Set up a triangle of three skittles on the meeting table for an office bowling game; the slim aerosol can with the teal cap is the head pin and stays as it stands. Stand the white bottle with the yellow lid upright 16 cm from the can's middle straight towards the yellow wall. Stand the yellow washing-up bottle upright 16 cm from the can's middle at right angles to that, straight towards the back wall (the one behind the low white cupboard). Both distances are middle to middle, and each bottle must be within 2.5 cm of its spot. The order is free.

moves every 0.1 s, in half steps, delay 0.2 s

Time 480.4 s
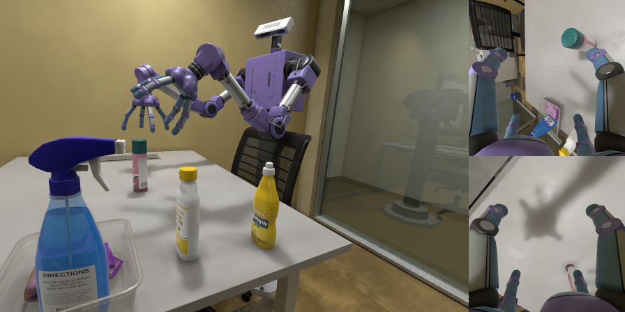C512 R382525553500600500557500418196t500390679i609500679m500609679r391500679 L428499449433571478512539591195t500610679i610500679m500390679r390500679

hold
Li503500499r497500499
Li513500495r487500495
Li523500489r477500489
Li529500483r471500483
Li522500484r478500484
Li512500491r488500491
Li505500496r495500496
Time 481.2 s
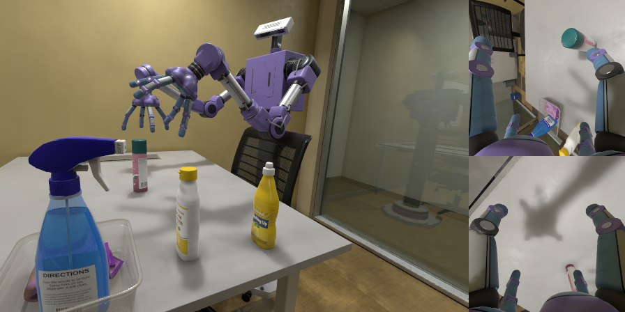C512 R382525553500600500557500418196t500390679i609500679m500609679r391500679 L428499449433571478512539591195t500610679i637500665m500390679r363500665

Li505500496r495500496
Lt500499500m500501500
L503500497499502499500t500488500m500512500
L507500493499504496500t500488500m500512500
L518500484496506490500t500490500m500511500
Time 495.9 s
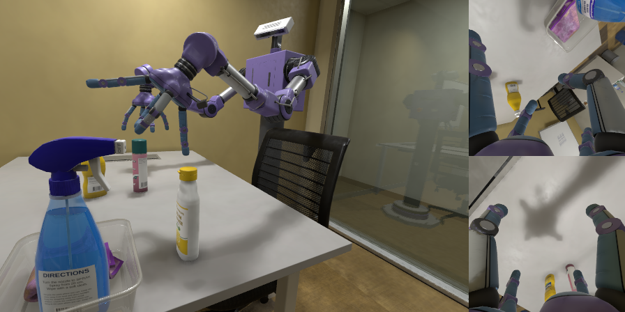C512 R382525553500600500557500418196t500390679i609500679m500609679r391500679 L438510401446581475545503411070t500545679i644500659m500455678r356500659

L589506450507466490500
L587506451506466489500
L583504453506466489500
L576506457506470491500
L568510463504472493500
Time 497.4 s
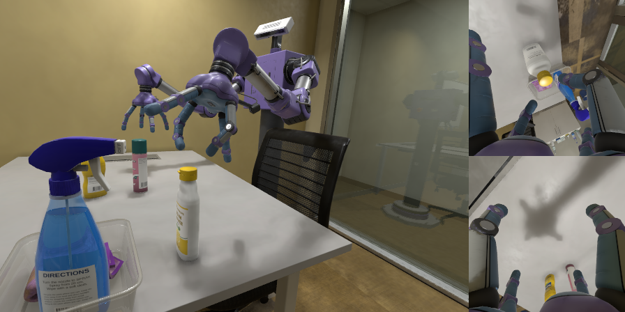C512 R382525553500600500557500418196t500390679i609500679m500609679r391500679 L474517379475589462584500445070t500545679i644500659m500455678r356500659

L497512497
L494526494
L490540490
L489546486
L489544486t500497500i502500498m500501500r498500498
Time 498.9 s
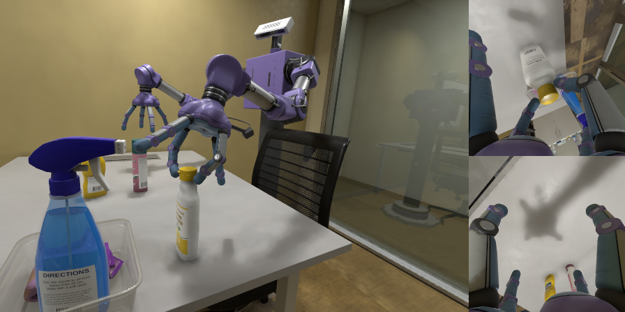C512 R382525553500600500557500418196t500390679i609500679m500609679r391500679 L471533375475589462584500445047t500531679i643500660m500464679r357500660

Lt500500499m500504500
Lm500504500
Lm500504500
Lm500504500
Lt500501500m500505500
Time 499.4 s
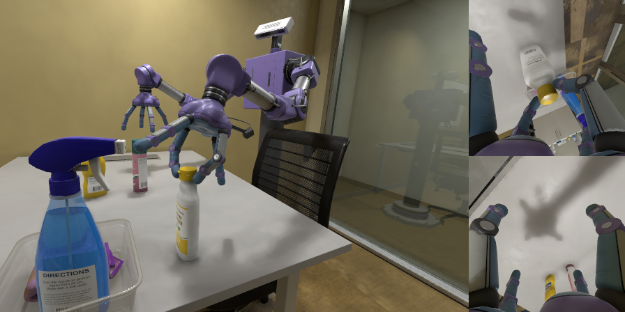C512 R382525553500600500557500418196t500390679i609500679m500609679r391500679 L471533375475589462584500445039t500530678i643500660m500471679r357500660

Lm500505500
Lt500499500m500503499
Lt500489495i500500499m500515492r500500499
Lt500481490i496500503m500526484r503500503
Lt500478488i493500505m500531480r507500505
L500498500i494500505m500530481r507500505
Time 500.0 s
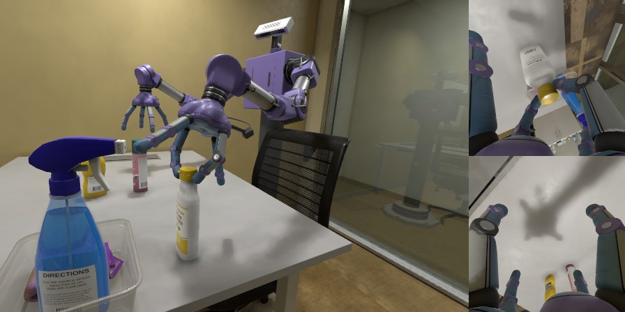C512 R382525553500600500557500418196t500390679i609500679m500609679r391500679 L471533375475589462584500445033t500528678i639500664m500475678r360500663

Li496500503r508500506
Li498500501r508500505
Li498500501r508500505
Li498500501r505500503
Li495500503r506500503
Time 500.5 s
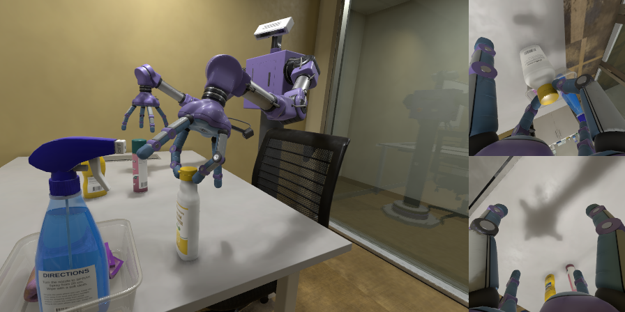C512 R382525553500600500557500418196t500390679i609500679m500609679r391500679 L471533375475589462584500445033t500528677i630500670m500476678r371500671

L500496500
Li495500503r505500502
Li496500502r505500502
Lr505500502
hold
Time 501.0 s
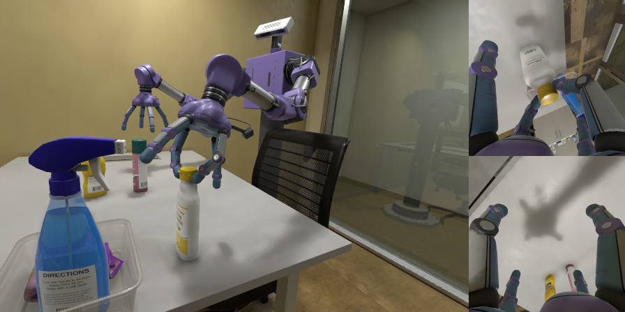C512 R382525553500600500557500418196t500390679i609500679m500609679r391500679 L471533375475589462584500445033t500528678i623500674m500476678r381500675

L500494500i497500501r503500501
L500488500
L500480503i497500501
L499466507500502500500i496500502m498530482
L497456517500506500500
L493458533500512500500
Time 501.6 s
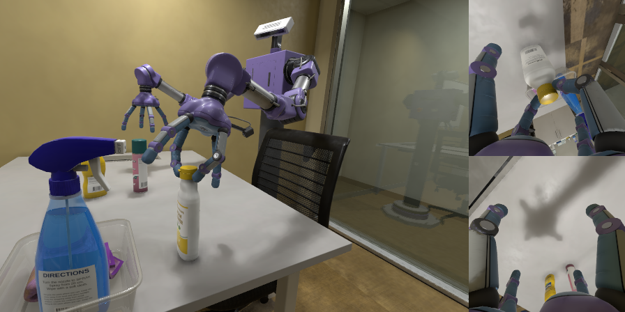C512 R382525553500600500557500418196t500390679i609500679m500609679r391500679 L471531375475589462584500445033t500528678i619500676m501476678r385500677

L489468551500518500500
L482478567500524500500
L480486581500530500500
L477492592500534500500
L474494598503536500500
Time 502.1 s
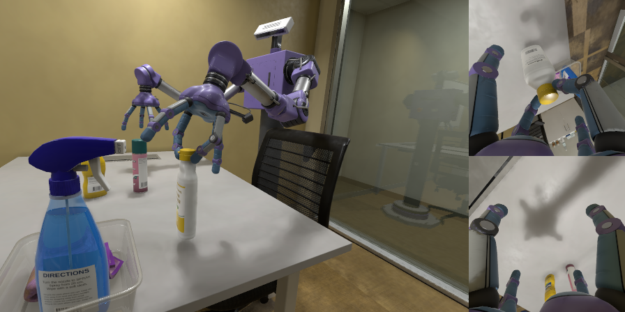C512 R382525553500600500557500418196t500390679i609500679m500609679r391500679 L467523388470589466574500433033t500528678i616500677m501476678r385500677

L473496602503536500500
L473496602503536500500
L471496601501538499500
L468496601501538499500
L468498601503536500500m497530481
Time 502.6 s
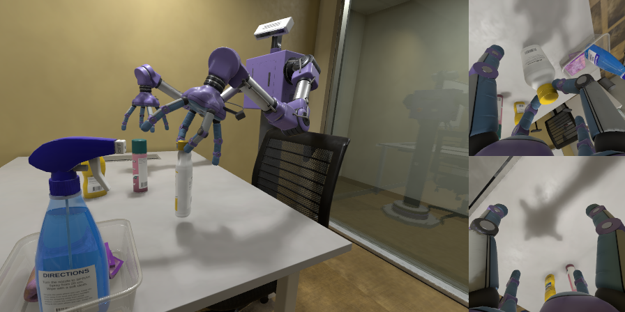C512 R382525553500600500557500418196t500390679i609500679m500609679r391500679 L460522414460589477550499413033t500528678i616500677m501476678r385500677

L468498601503536500500
L468496601503538500500
L467496602501538499500
L470494602501538499500
L468496601503538500500
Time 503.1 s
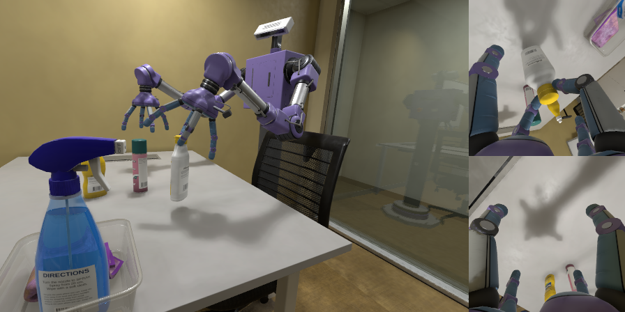C512 R381525553500600500557500418196t500390679i609500679m500609679r391500679 L452522441455589491518499402033t500528678i616500677m500476678r385500677

L467496599501538501500
L461496599501538501500
L453494597501536499500
L444494588501534499500
L434496581501532499500
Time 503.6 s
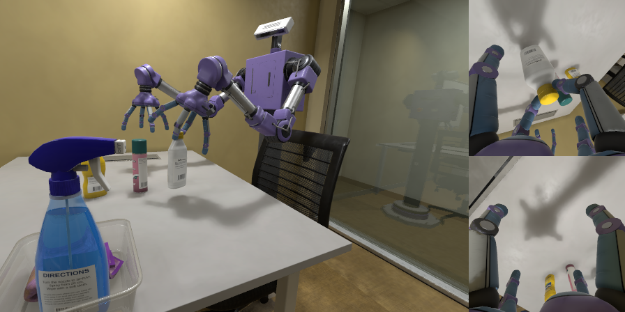C512 R382525553500600500557500418196t500390679i609500679m500609679r391500679 L443522467455589507484499401033t500528678i616500677m499476678r385500677

L427496574501528501500
L421498569501526501500
L417498562500524500500
L411498556499520501500
L411500550499518501500m500530482
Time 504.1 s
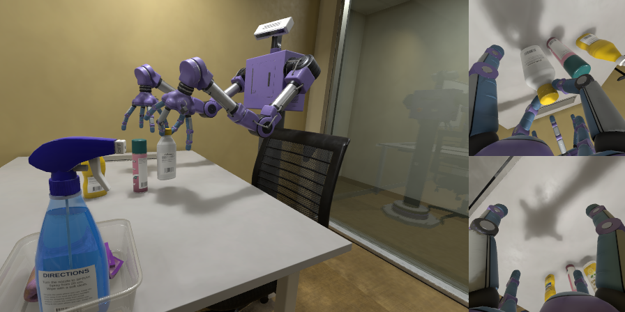C512 R382525553500600500557500418196t500390679i609500679m500609679r391500679 L424522488459589519458501409033t500528678i616500677m499476678r385500677

L416502546500516503500
L420502539500514503500
L427504535500512503500
L434504530500510503500
L442510525499508501500
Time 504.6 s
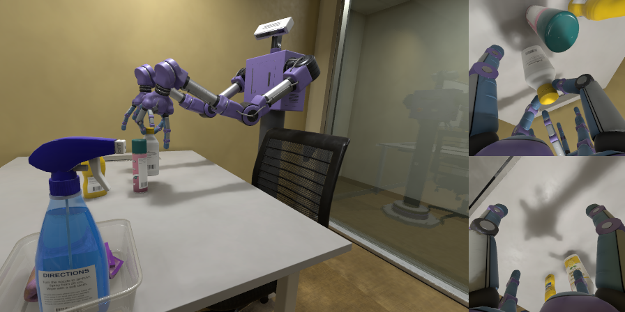C512 R381525553500600500557500418196t500390679i609500679m500609679r391500679 L401524501464589526444501417033t500528678i616500677m500476678r385500677

L451514519497506503500
L461518515499504504500
L473522507500504503500
L486522503
L493520499
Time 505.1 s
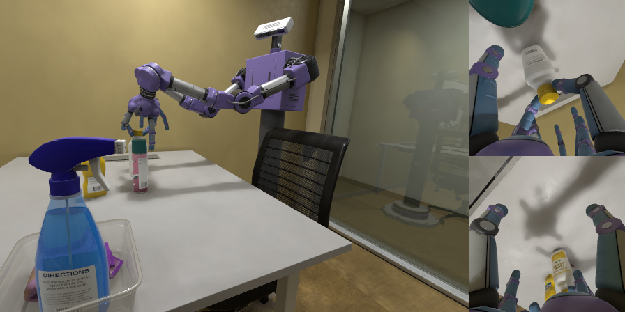C512 R381525553500600500557500418196t500390679i609500679m500609679r391500679 L388528507465589529437501422033t500528678i616500677m500476678r385500677

L499514499
L500506497
hold
L500498497
hold
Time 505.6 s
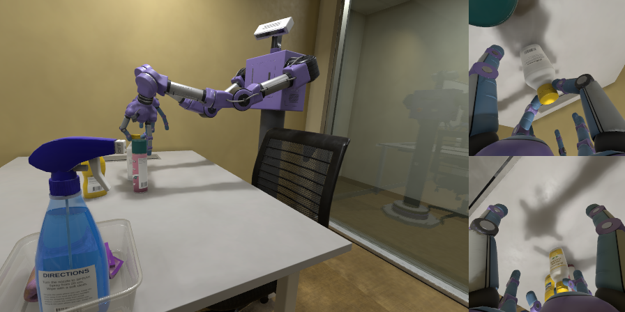C512 R382525553500600500557500418196t500390679i609500679m500609679r391500679 L386533508465589529437500423033t500528678i616500677m500476678r385500677

L501498499
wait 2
L500498500t500486493m499520489
L500496500t500497499m500505498
Lt500502500m500499500
Lt500503500m500497500
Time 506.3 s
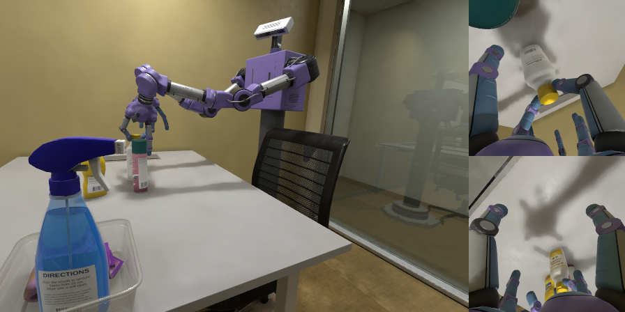C512 R382525553500600500557500418196t500390679i609500679m500609679r391500679 L386533507465589529437500422033t500528678i616500677m500476678r385500677

Lt500506499i504500498m500492499r496500498
Lt500517500i516500491m500480499r483500491
Lt500513501i520500488m500483500r479500489
Lt500507501i519500487m500489501r483500490
L501496499i515500489r486500490
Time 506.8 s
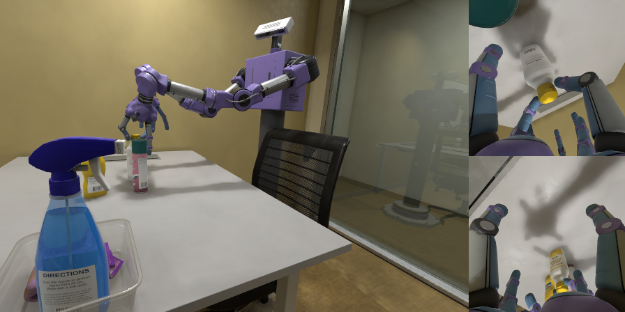C512 R382525553500600500557500418196t500390679i609500679m500609679r391500679 L386532507465589529437500422060t500542678i625500672m500462678r374500672

L504488496i510500492r491500492
L510474493i506500495r493500494
L513462490r496500496
L515446487i502500499
L518436484t500506500m500494500
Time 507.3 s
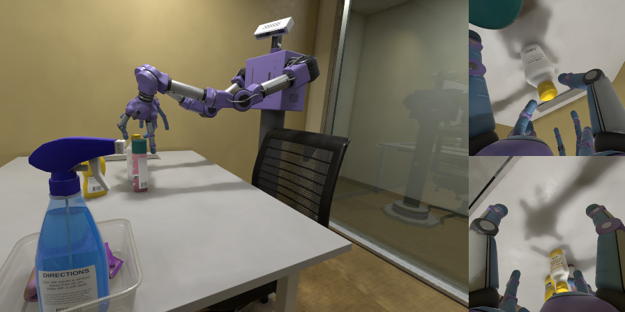C512 R382525553500600500557500418196t500390679i609500679m500609679r391500679 L388528506465589529437500422070t500545679i645500659m500455679r358500661

L522428483t500518500m500482500r495500496
L524424481t500519500m500481500
L520432483r497500497
L515446487
L510466493
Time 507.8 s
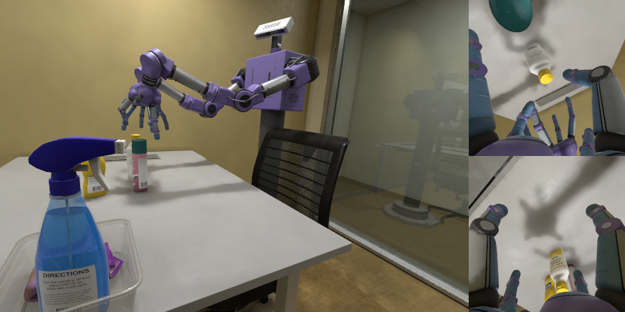C512 R382525553500600500557500418196t500390679i609500679m500609679r391500679 L393512502464589528437499422099t500560679i646500658m500441679r354500658

L506480494
L503492497
hold
hold
hold
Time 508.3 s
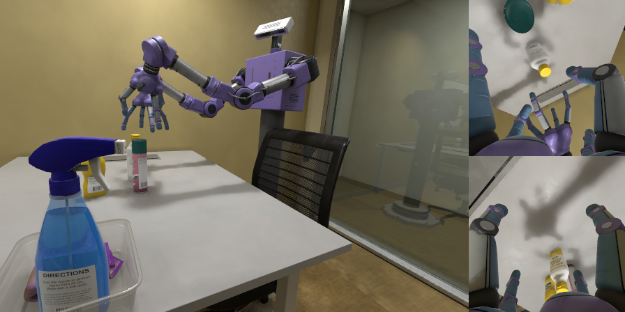C512 R382525553500600500557500418196t500390679i609500679m500609679r391500679 L395504500465589529437500422110t500565679i646500658m500435679r354500657

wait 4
E508500
E530500
E562499
E595498
E620498
E632498
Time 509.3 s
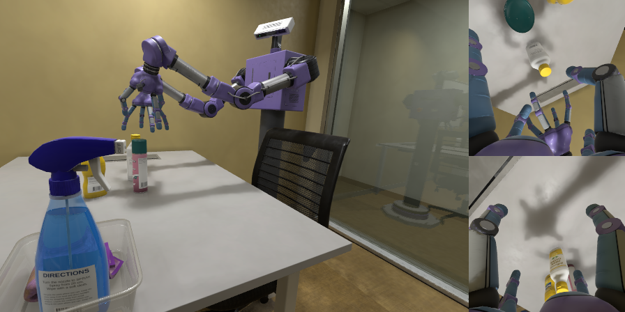C512 R382525553500600500557500418196t500390679i609500679m500609679r391500679 L395504500465589529437500422110t500565679i646500658m500435679r354500657

E629498
E611498
E580499
hold
hold
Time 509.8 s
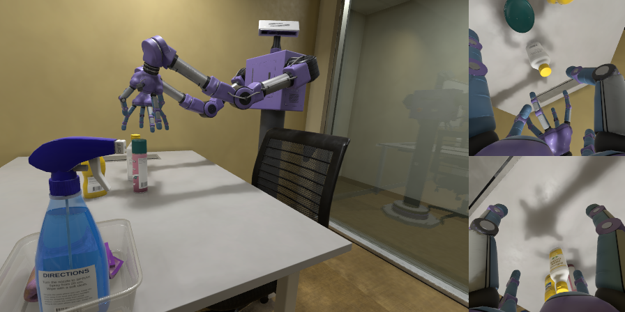C512 R382525553500600500557500418196t500390679i609500679m500609679r391500679 L395504500465589529437500422110t500565679i646500658m500435679r354500657

hold
hold
hold
hold
hold
E495500
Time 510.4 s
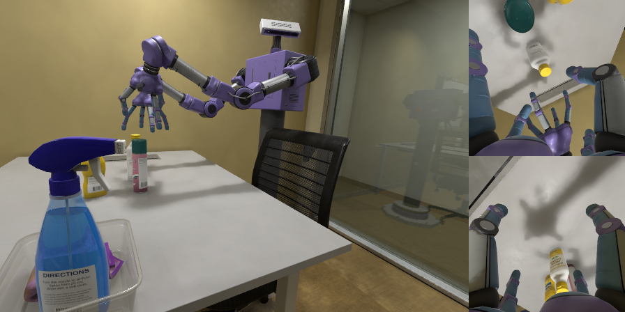C512 R382525553500600500557500418196t500390679i609500679m500609679r391500679 L395504500465589529437500422110t500565679i646500658m500435679r354500657

E476500
E445501
E412501
E384502
E370502
E369502
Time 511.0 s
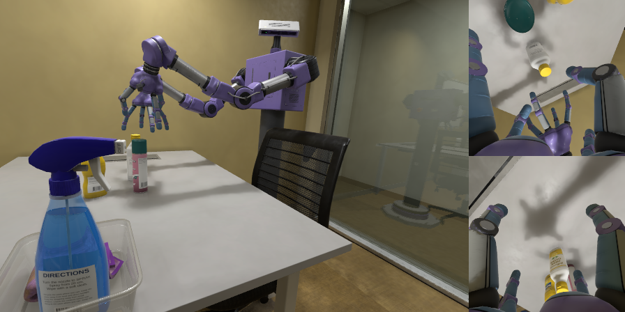C512 R382525553500600500557500418196t500390679i609500679m500609679r391500679 L395504500465589529437500422110t500565679i646500658m500435679r354500657

E384502
E413501
E448501
hold
hold
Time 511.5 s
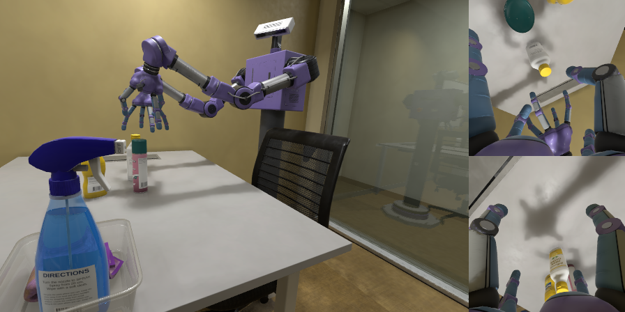C512 R382525553500600500557500418196t500390679i609500679m500609679r391500679 L395504500465589529437500422110t500565679i646500658m500435679r354500657

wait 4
Lr501500501
Lt500508502i494500505m500492502r506500505
Lt500522504i482500513m500477503r518500513
Lt500534502i471500518m500464501r529500518
Lt500532498i471500515m500465498r529500516
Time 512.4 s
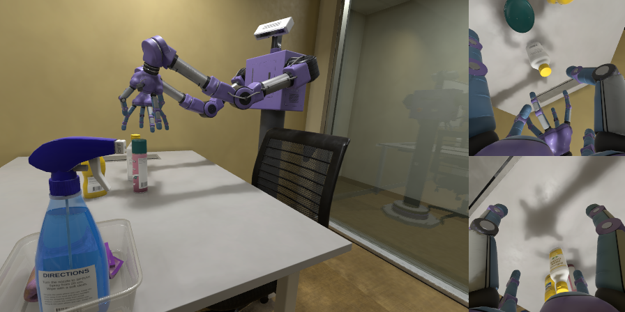C512 R382525553500600500557500418196t500390679i609500679m500609679r391500679 L395504500465589529437500422120t500570680i643500661m500431680r357500660

Lt500520497i481500509m500477497
Lt500511498r510500504
Lt500507499
Lt500504499
L503500494t500491499i492500500m500507499r507500500
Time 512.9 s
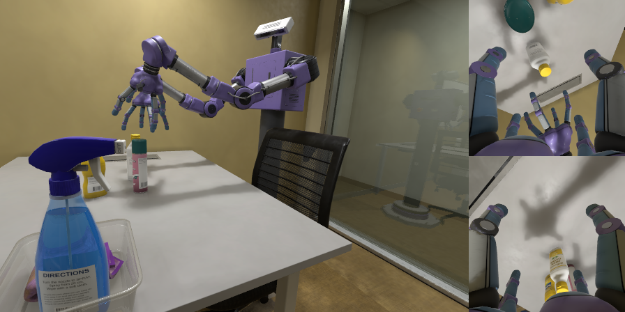C512 R382525553500600500557500418196t500390679i609500679m500609679r391500679 L395504500465589529437500422195t500609680i611500679m500391679r389500679

L511492474500496500500t500486500i488500500m500512500r512500500
L524488453497492500500i489500500m500511500r512500500
L529494439497486500500t500492500i490500500m500510500r510500500
L532506430496480499500t500495500i496500500m500503500r505500500
L537516419496474499500t500496500i496500500m500503500r503500500
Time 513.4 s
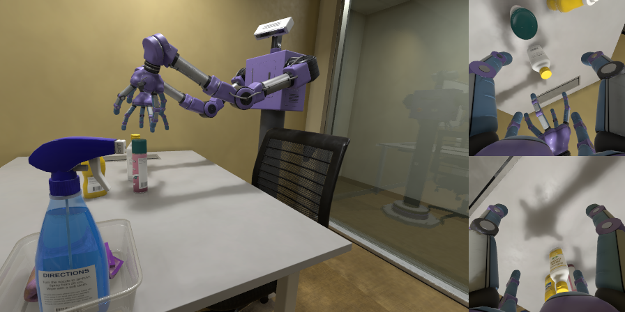C512 R382525553500600500557500418196t500390679i609500679m500609679r391500679 L399502493464589526440499420175t500598679i598500679m500403679r403500679

L547520409493470499500t500502501i494500501m500506501r507500501
L555524400491466497500t500493501i480500501m500520501r520500501
L558526398490464499500t500499500i496500500m500503500r505500500
L564526397489462500500t500488500i488500500m500512500r511500500
L570524400489460500500t500502499i511500499m500490499r488500499
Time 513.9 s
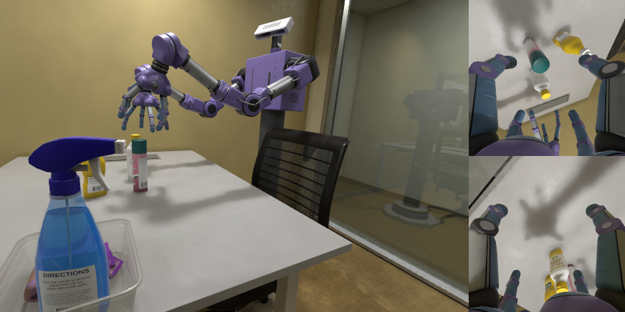C512 R382525553500600500557500418196t500390679i609500679m500609679r391500679 L410507470460591511464495407154t500591680i582500680m500417680r418500680

L572524403489460500500
L575524403486460500500t500506499r489500499
L575520406486458500500
L575518409487458502500
L575516411486458503500
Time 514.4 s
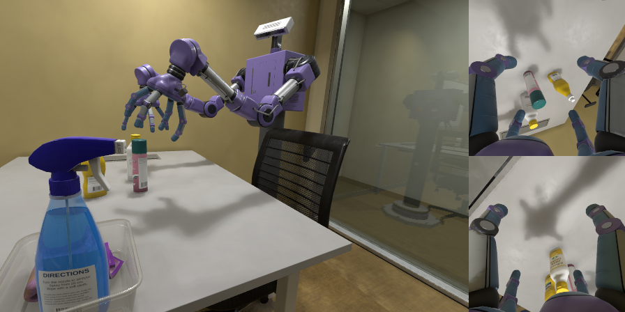C512 R382525553500600500557500418196t500390679i609500679m500609679r391500679 L430513442460590486499484401163t500592679i592500679m500409679r409500679

L573516414484458504500
L570512417486458506500
R500500500 L568512419487458507500
L568510419486458509500
L566510419485458510500
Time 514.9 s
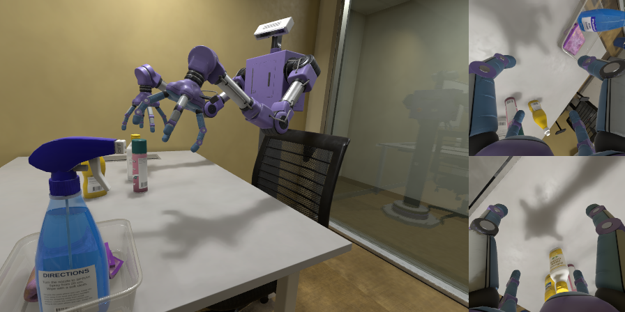C512 R382525553500600500557500418196t500390679i609500679m500609679r391500679 L447517421465586463534475409164t500592679i592500679m500408679r408500679

L561510420485460510500
L560508422485460513500
L558510420483460514500
L557508419483462514500
L557510419482462516500
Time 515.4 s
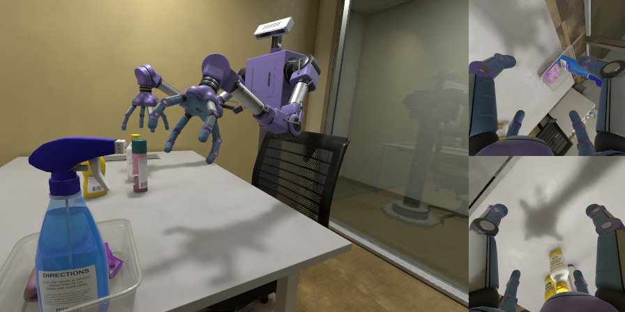C512 R382525553500600500557500418196t500390679i609500679m500609679r391500679 L465519399476578442567470432164t500592679i592500679m500408679r408500679

L557508419480462517500
L557508419482464519500
L556508417480466520500
L558508417478466520500
L558506420476468521500
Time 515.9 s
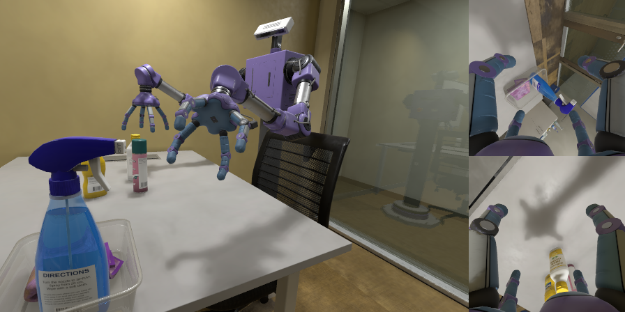C512 R382525553500600500557500418196t500390679i609500679m500609679r391500679 L482520374489563423592476468164t500592679i592500679m500408679r408500679

L560502422475470523500
L563502421472472523500
L563500421471476524500
L561500423469480526500
L564498423469484529500
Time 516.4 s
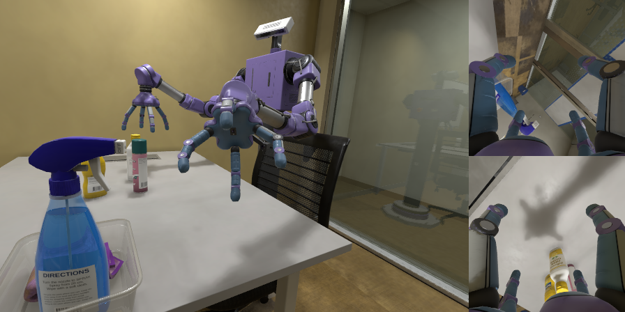C512 R382525553500600500557500418196t500390679i609500679m500609679r391500679 L499520352502543410600493498164t500592679i592500679m500408679r408500679

L564502423469488529500
L564512423472496531500
L563524424476504533500
L564542431485512530500
L563560441495518528500
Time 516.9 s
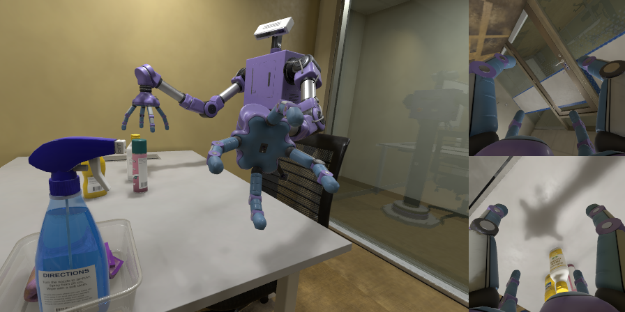C512 R382525553500600500557500418196t500390679i609500679m500609679r391500679 L515520331503519402598521507164t500592679i592500679m500408679r408500679

L567580454509524528500
L572588464519526527500
L578584478523528525500
L576570488523530525500
L576550499524530527500
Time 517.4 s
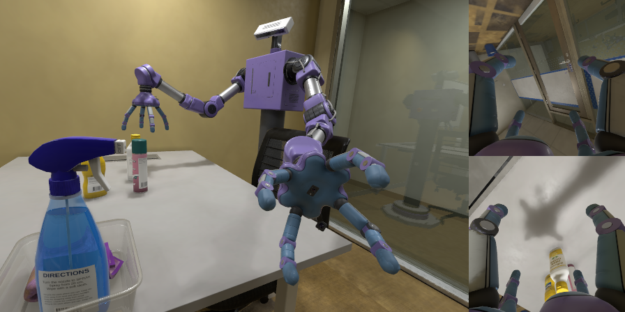C512 R382525553500600500557500418196t500390679i609500679m500609679r391500679 L532538318481521404589546492164t500592679i592500679m500408679r408500679

L574530508523530528500
L568514519524530527500
L558498523523528525500
L534496517514518517500
L511498506
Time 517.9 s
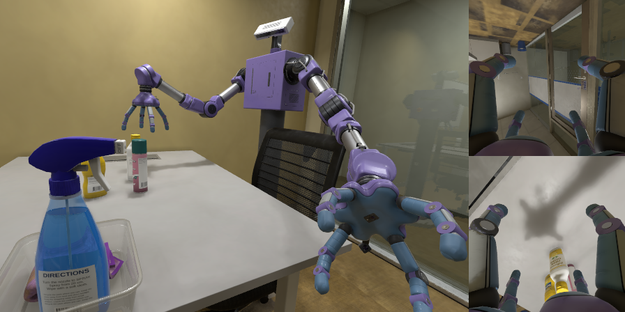C512 R382525553500600500557500418196t500390679i609500679m500609679r391500679 L548547319453529417573566483164t500592679i592500679m500408679r408500679

hold
hold
L520498520513510507500t500497500r501500500
L537498539527520515500t500493501i494500501m500505501r507500501
L550502552536522515500t500498500i497500500m500502500r502500500
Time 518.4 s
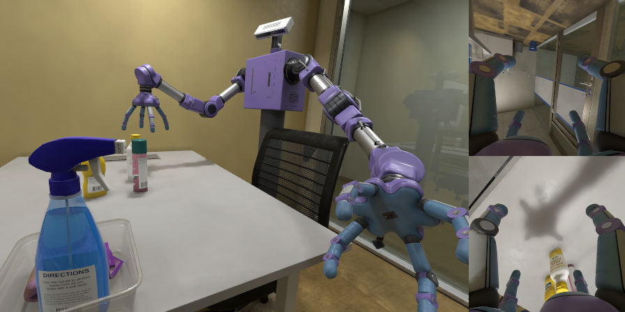C512 R382525553500600500557500418196t500390679i609500679m500609679r391500679 L552546322444531423566573482164t500592679i592500679m500408679r408500679

L544510557541520512500t500497500i496500500m500503500r504500500
L542514560543518508500t500495500i493500501m500508501r508500501
L543518562545514505500t500502500i501500500m500499500r498500500
L543522565545510502500i503500499m500497499
L543524567547508501500r495500499
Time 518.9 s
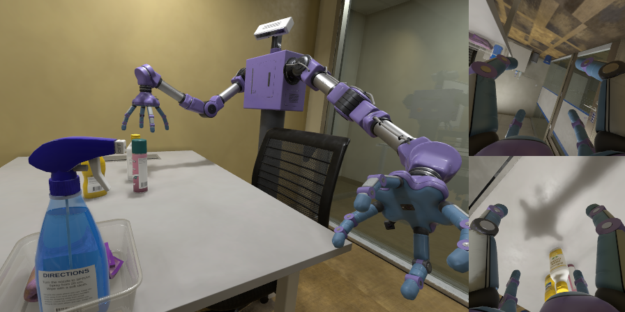C512 R382525553500600500557500418196t500390679i609500679m500609679r391500679 L563549337429546447555584499150t500585679i585500680m500415680r416500680

L543524567547506498500
L543524567548504494500
L546522570547502492500
L545522572547502492500
L546522573547500492500
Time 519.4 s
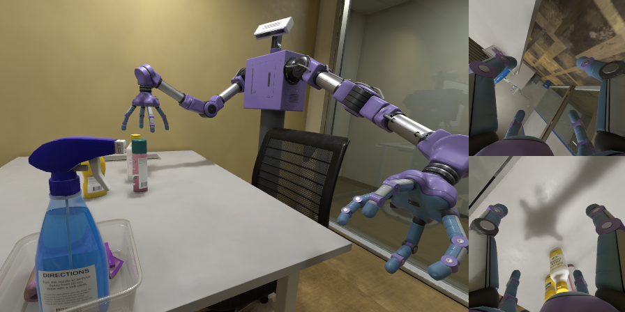C512 R382525553500600500557500418196t500390679i609500679m500609679r391500679 L575556354428564472556577531160t500590679i590500679m500410679r411500679

L543520573548498491500
L545518577547498490500
L540516579547496490500
L541514582547496490500
L539512583547496490500
